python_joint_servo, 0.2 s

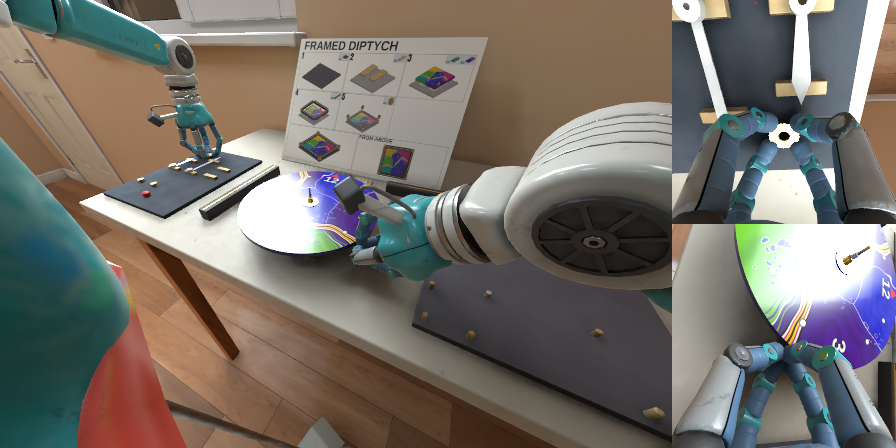R joints 52 9 -72 98 -138 53 -77, 325 170 896, 12 69 -72, 99 -16 1, 5, tips 0 -9 123, 7 0 122, 0 9 123, -9 0 123. L joints 25 81 -43 53 -84 71 123, 349 723 870, -1 -1 -100, -86 52 0, 20, tips 0 16 122, 16 0 123, 0 -17 123, -17 0 122. Torso joints 502. Base. Head 42 39. Camera 140 57 1107, 58 52 -63, 67 -74 0
right.servo_j([0.914, 0.161, -1.257, 1.712, -2.410, 0.933, -1.337])
right.gripper.move(0.005)
right.move_thumb(0.000, -0.009, 0.123)
right.move_index(0.007, 0.000, 0.122)
right.move_middle(0.000, 0.009, 0.123)
right.move_ring(-0.009, 0.000, 0.123)
left.servo_j([0.441, 1.414, -0.743, 0.933, -1.464, 1.243, 2.152])
left.gripper.move(0.020)
left.move_thumb(0.000, 0.016, 0.122)
left.move_index(0.016, 0.000, 0.123)
left.move_middle(0.000, -0.017, 0.123)
left.move_ring(-0.017, 0.000, 0.122)
torso.move(0.502)
base.move(0.000, 0.000, 0.000)
head.move(0.732, 0.680)

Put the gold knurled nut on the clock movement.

right.servo_j([0.915, 0.156, -1.258, 1.705, -2.410, 0.931, -1.338])
right.gripper.move(0.004)
right.move_index(0.015, 0.000, 0.126)
left.servo_j([0.434, 1.448, -0.735, 0.980, -1.454, 1.253, 2.178])
left.gripper.move(0.005)
left.move_thumb(0.000, 0.007, 0.118)
left.move_index(0.003, 0.000, 0.116)
left.move_middle(0.000, -0.004, 0.116)
left.move_ring(-0.005, 0.000, 0.117)
head.move(0.730, 0.680)
